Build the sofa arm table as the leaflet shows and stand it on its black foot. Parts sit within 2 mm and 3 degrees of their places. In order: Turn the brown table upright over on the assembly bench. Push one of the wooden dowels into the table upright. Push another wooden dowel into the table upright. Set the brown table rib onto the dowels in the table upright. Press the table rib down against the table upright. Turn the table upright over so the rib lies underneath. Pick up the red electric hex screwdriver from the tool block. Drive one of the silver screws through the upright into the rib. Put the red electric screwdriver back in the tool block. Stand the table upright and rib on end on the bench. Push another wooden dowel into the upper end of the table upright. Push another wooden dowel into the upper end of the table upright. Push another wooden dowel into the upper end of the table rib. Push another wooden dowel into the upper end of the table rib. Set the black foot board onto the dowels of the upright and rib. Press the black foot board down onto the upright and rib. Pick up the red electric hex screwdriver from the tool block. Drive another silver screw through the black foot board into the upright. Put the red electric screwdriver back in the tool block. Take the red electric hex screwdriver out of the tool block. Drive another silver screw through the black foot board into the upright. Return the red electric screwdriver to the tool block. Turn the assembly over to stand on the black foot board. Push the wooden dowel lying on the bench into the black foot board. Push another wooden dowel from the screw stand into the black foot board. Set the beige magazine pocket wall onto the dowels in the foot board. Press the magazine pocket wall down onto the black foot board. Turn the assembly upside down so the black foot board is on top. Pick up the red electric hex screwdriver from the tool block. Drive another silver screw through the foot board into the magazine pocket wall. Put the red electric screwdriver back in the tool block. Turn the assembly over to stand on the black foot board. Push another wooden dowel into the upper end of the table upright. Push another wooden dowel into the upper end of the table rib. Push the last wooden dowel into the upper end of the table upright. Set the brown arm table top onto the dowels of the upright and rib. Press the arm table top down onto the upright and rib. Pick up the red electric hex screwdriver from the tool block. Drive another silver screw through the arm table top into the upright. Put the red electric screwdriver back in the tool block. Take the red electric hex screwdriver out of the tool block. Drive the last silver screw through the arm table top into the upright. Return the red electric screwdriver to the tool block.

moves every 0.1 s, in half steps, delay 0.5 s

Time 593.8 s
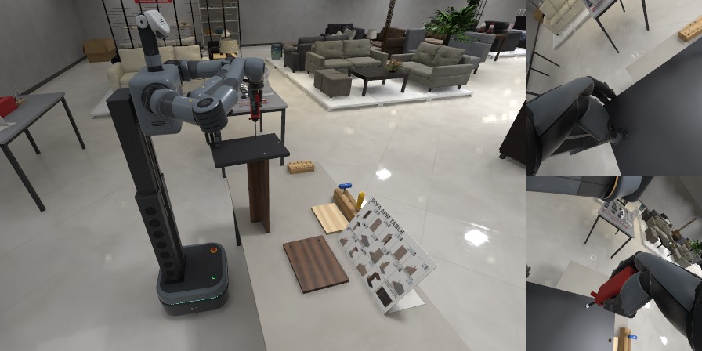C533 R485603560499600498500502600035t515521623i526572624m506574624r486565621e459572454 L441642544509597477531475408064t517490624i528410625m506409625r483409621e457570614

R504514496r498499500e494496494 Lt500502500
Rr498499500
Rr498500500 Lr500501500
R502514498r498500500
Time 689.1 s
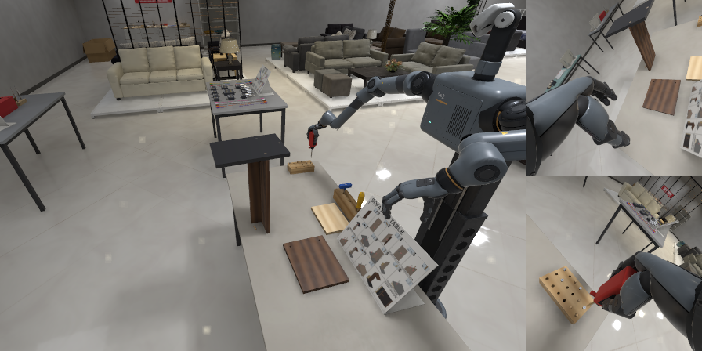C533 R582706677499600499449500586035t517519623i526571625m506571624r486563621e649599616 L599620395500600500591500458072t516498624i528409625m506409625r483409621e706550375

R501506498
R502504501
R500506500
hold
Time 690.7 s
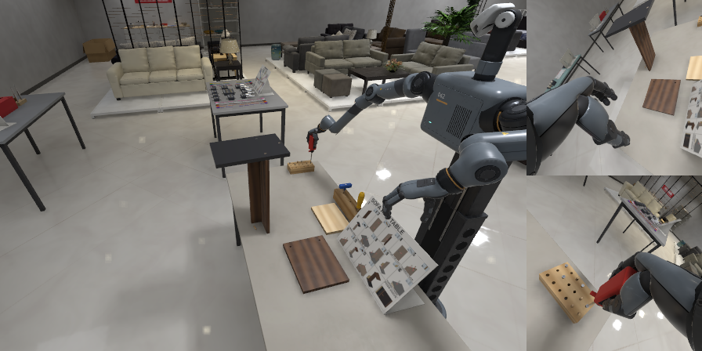C533 R581712677499600499449500586035t516519623i526570625m506571624r486563621e647606612 L599620395500600500591500458072t516498624i528409625m506409625r483409621e706550375

hold
R500490500
R500482500
R501474503
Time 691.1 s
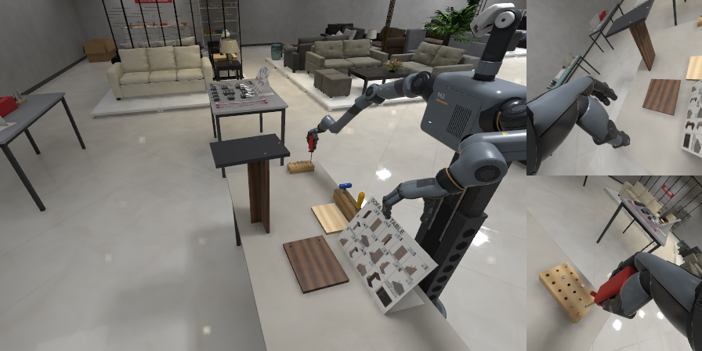C533 R581712677499600499449500586035t516519623i526570625m506571624r486563621e647606612 L599620395500600500591500458072t516498624i528409625m506409625r483409621e706550375

R501474498
R501474498
R501476498t507548480
R501484498
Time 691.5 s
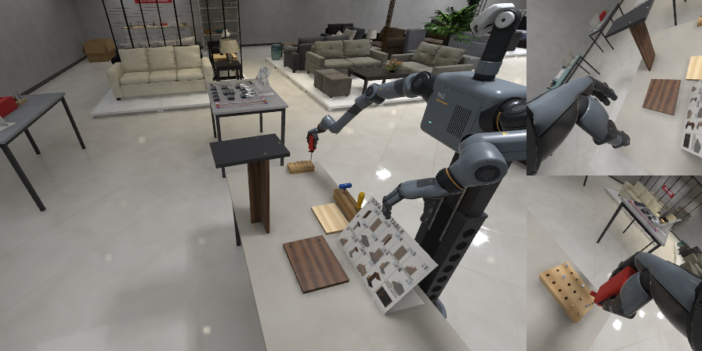C533 R581711677499600499449500586035t516519623i526570625m506571624r486563621e648604614 L599620395500600500591500458072t516498624i528409625m506409625r483409621e706550375

hold
hold
hold
R500484500
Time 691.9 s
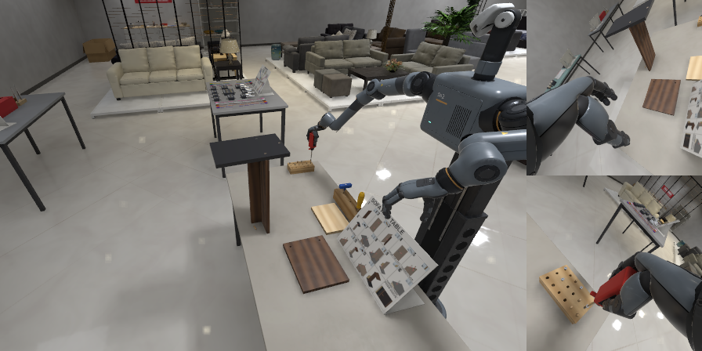C533 R581707677499600499449500586035t516519623i526570625m506571624r486563621e649600616 L599620395500600500591500458072t516498624i528409625m506409625r483409621e706550375

R502470501
R502462501
R501464498
R501466498
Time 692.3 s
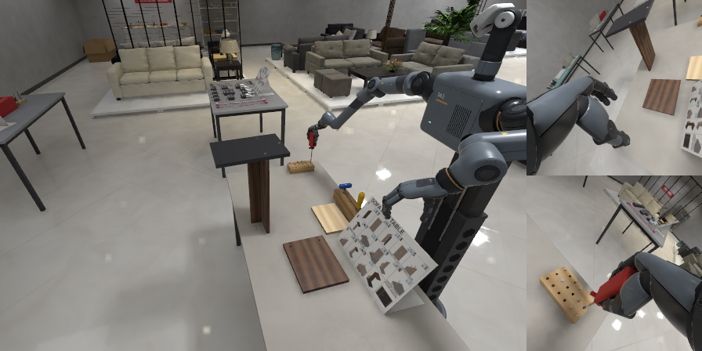C533 R581705677499600499449500586035t516519624i526570625m506571624r486563621e650598616 L599620395500600500591500458072t516498624i528409625m506409625r483409621e706550375

R499462494500498500500
R486446474500486500500
R474426452500472500500
R469416442500466500500
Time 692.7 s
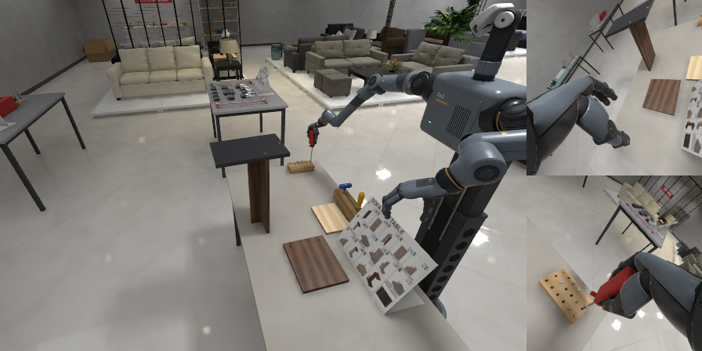C533 R581701677499600499449500586035t516519624i526570625m506571624r486563621e651593618 L599620395500600500591500458072t516498624i528409625m506409625r483409621e706550375

R470414440500464500500
R468416439500464500500
R468416439498464499500t508548480
R470418440498466499500
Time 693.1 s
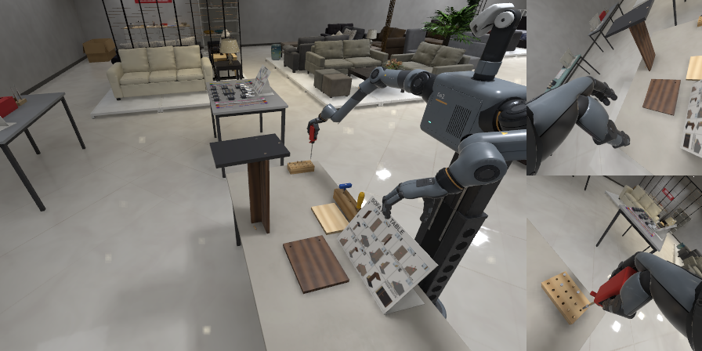C533 R579690673499600499443500582035t516519624i526570625m506571624r486563621e654580621 L599620395500600500591500458072t516498624i528409625m506409625r483409621e706550375

R470418440500466500500
R472418436500466500500
R475416436500466500500
R478418435500466500500
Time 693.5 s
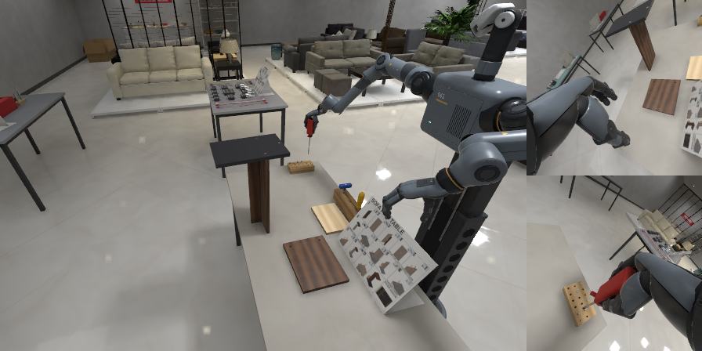C533 R573674662499600500425499566035t516519624i526570625m506571624r486563621e656568621 L599620395500600500591500458072t516498624i528409625m506409625r483409621e706550375

R480418432500466500500
R484420430500466500500
R486420429500466500500e523478494
R490422427500466500500
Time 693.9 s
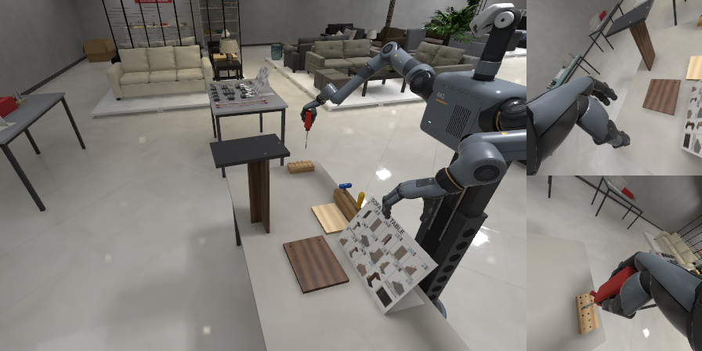C533 R566654647499600499409500542035t517519624i526570625m506571624r486563621e661554619 L599620395500600500591500458072t516498624i528409625m506409625r483409621e706550375

R496422426498468499500
R499422425498468499500
R500422423500468500500
R505426422500470500500
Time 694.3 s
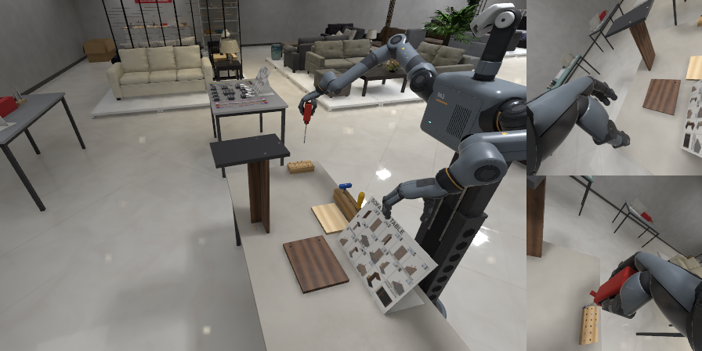C533 R562639635499600500402499521035t517519624i526570625m506571624r486563621e664548617 L599620395500600500591500458072t516498624i528409625m506409625r483409621e706550375

R509428420498472499500
R511428421498472499500
R512426419500470500500
R512428422500470500500
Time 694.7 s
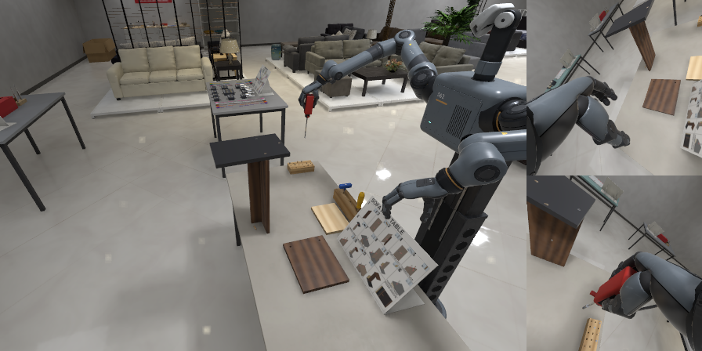C533 R561623619499600499400499495035t518519624i526570625m506571624r486563621e670544616 L599620395500600500591500458072t516498624i528409625m506409625r483409621e706550375

R514428421500472500500
R512430419498472499500
R512428419498470499500
R512430419498470499500
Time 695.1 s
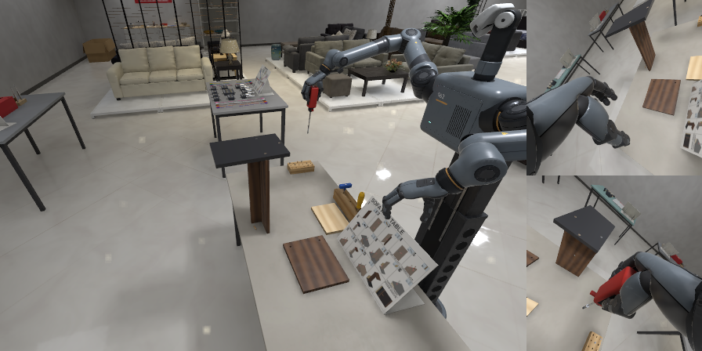C533 R563607602499600499404499473035t518519624i526570625m506571624r486563621e674543615 L599620395500600500591500458072t516498624i528409625m506409625r483409621e706550375

R512430419500472500500
R514428421500472500500
R512432427498474499500
R508458455498484499500
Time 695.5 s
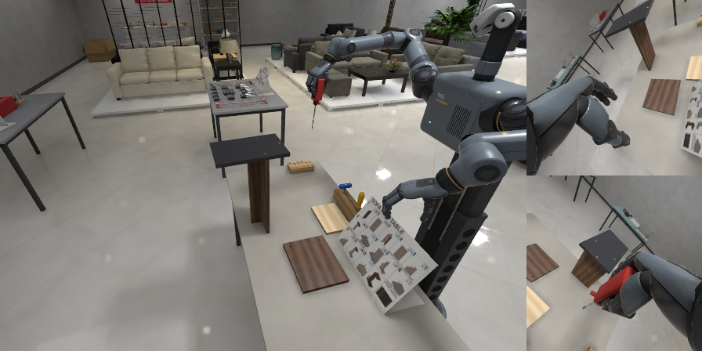C533 R566591582500600500413499450035t518519624i526570625m506571624r486563621e673544616 L599620395500600500591500458072t516498624i528409625m506409625r483409621e706550375

R503486485
hold
hold
hold
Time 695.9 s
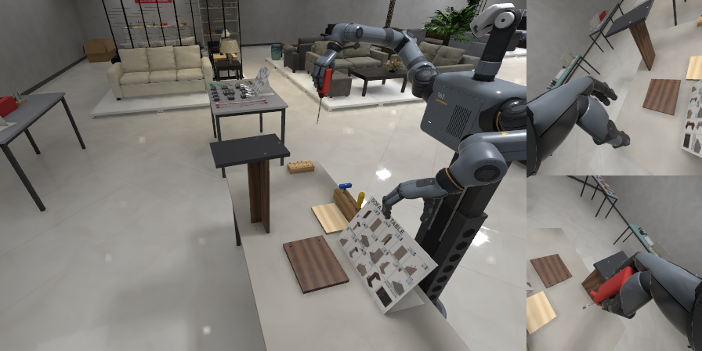C533 R569577567499600500425500434035t518519624i526570625m506571624r486563621e668546616 L599620395500600500591500458072t516498624i528409625m506409625r483409621e706550375

hold
R499498497
hold
hold
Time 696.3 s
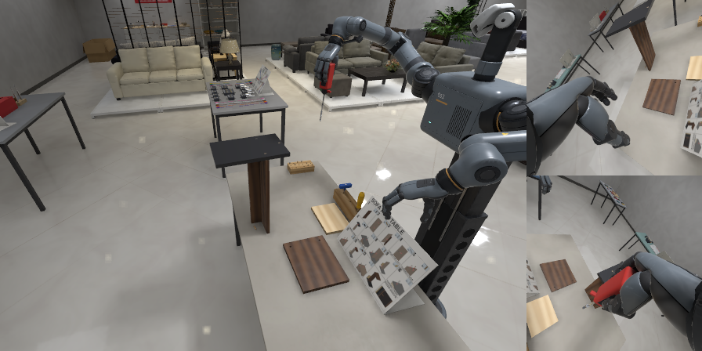C533 R570572561500600500430500429035t518519624i526570625m506571624r486563621e664547616 L599620395500600500591500458072t516498624i528409625m506409625r483409621e706550375

hold
Rt505548480m500480491
hold
B500500499
